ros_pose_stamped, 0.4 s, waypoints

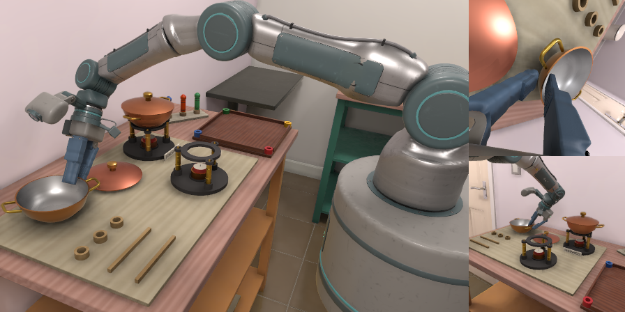R 719 268 64, -18 54 -82, -27 78 57, 17. Camera 11 726 550, 45 -77 -46, -84 -54 8
pose: {position: {x: 0.7195, y: 0.2678, z: 0.0640}, orientation: {x: 0.156, y: -0.942, z: -0.292, w: 0.050}}
gripper: {position: 0.0170}

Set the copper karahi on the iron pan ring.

pose: {position: {x: 0.7141, y: 0.2853, z: 0.0345}, orientation: {x: 0.154, y: -0.944, z: -0.288, w: 0.045}}
